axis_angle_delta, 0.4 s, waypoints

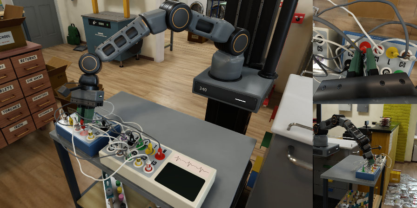R 671 -261 941, 43 16 -89, 33 -94 -1, 11. Base. Camera 1004 283 1372, -69 -50 -53, -59 81 1

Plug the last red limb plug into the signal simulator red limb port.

position: 0.0 0.0 -0.6; gripper: 0.8
base: 0.0 0.0 0.0
